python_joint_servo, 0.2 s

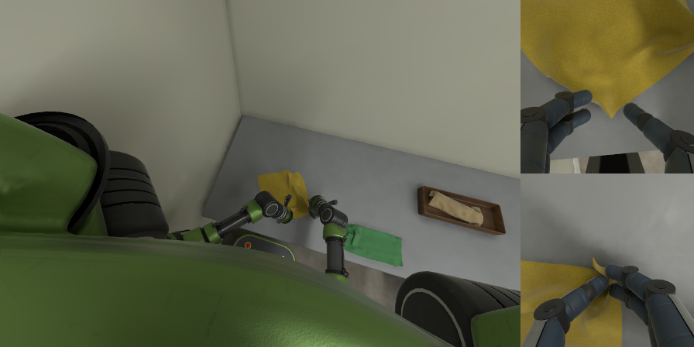R joints -6 -22 99 29 -40 134, 380 -157 834, 9 0 -100, -82 -57 -7, 0, tips 0 -7 146, 12 7 148, -12 8 147. L joints -41 -19 104 31 -60 106, 303 -16 867, 20 0 -98, -19 -98 -4, 34, tips 0 26 145, 12 -25 147, -12 -25 146. Torso joints 781. Base. Head 18 66. Camera 88 18 1764, 39 13 -91, 30 -95 0
right.servo_j([-0.099, -0.377, 1.735, 0.501, -0.704, 2.336])
right.gripper.move(0.000)
right.move_thumb(0.000, -0.007, 0.146)
right.move_index(0.012, 0.007, 0.148)
right.move_middle(-0.012, 0.008, 0.147)
left.servo_j([-0.724, -0.324, 1.807, 0.547, -1.040, 1.850])
left.gripper.move(0.034)
left.move_thumb(0.000, 0.026, 0.145)
left.move_index(0.012, -0.025, 0.147)
left.move_middle(-0.012, -0.025, 0.146)
torso.move(0.781)
base.move(0.000, 0.000, 0.000)
head.move(0.310, 1.145)

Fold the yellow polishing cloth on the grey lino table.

right.move_thumb(0.000, 0.003, 0.141)
right.move_index(0.012, -0.004, 0.143)
right.move_middle(-0.012, 0.001, 0.144)
left.servo_j([-0.645, -0.271, 1.817, 0.563, -1.150, 1.811])
left.move_thumb(0.000, 0.027, 0.146)
